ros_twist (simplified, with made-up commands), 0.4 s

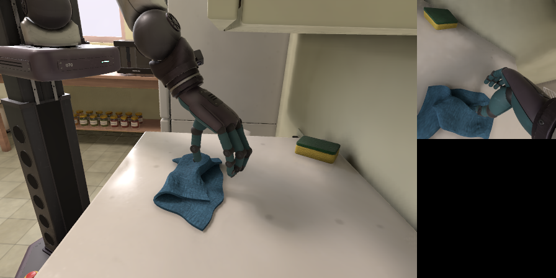R 638 -97 917, -2 -2 -100, 99 11 -3, 60, tips 15 9 125, 21 84 126, 4 84 126, -13 84 122, -28 86 109. Camera 814 -469 1135, -42 82 -39, 88 47 3

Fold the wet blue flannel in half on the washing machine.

twist: {linear: {x: 0.068, y: -0.110, z: -0.015}, angular: {x: 0.13, y: -0.04, z: -0.25}}
gripper: {position: 0.060}
thumb: {thumb_x: 0.000, thumb_y: 0.000, thumb_z: 0.000}
index: {index_x: 0.000, index_y: 0.000, index_z: 0.000}
middle: {middle_x: 0.000, middle_y: 0.000, middle_z: 0.000}
ring: {ring_x: 0.000, ring_y: 0.000, ring_z: 0.000}
little: {little_x: 0.000, little_y: 0.000, little_z: 0.000}
